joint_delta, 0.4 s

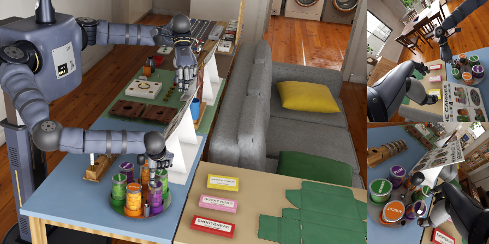R joints 65 33 -71 68 104 -73 -72, 575 -140 152, 0 0 -100, -14 99 0, 49, tips 15 3 124, 16 89 126, 6 44 69, -10 42 60, -22 40 55. L joints 85 35 -61 95 85 -79 4, 562 75 413, 0 0 -100, -58 82 0, 66, tips 15 -6 124, 24 -87 125, 6 -88 125, -10 -40 66, -21 -39 60. Torso joints 770. Base. Camera 1057 -1274 1034, -29 83 -48, 93 36 7

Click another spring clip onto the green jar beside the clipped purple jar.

R565473498571526421522498t500502500i499500500m500500505r500498505l501499504 L500500500499501500499501t500500500i500500500r500500499l500500500 B500500500
